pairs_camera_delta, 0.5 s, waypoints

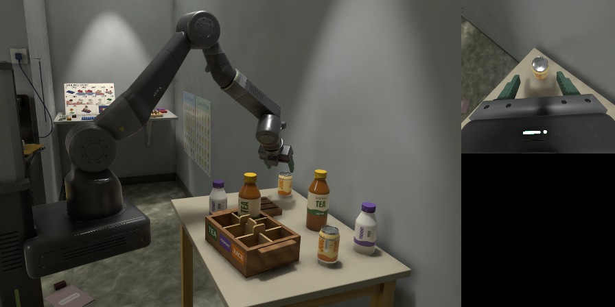R 184 50 1362, 28 56 78, 90 13 -41, 77. Base. Camera 525, 2 -97 -25

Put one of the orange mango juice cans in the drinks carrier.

position x=+27 y=+33 z=+55 rotation rx=-0.1 ry=-0.4 rz=-0.2
